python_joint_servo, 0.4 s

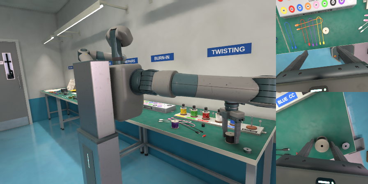R joints 73 79 -86 119 -99 80 -110, 455 -466 25, 0 0 -100, -51 -86 0, 72. L joints -9 119 16 120 117 -81 34, 430 447 283, 0 0 -100, 0 -100 0, 128. Torso joints 662. Base. Camera -482 -752 456, 66 73 -16, 73 -68 -6
right.servo_j([1.273, 1.385, -1.503, 2.070, -1.731, 1.394, -1.914])
right.gripper.move(0.072)
left.servo_j([-0.157, 2.069, 0.277, 2.097, 2.047, -1.407, 0.598])
left.gripper.move(0.128)
torso.move(0.662)
base.move(0.000, 0.000, 0.000)

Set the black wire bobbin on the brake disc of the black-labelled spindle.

right.servo_j([1.281, 1.385, -1.496, 2.071, -1.721, 1.408, -1.916])
right.gripper.move(0.043)
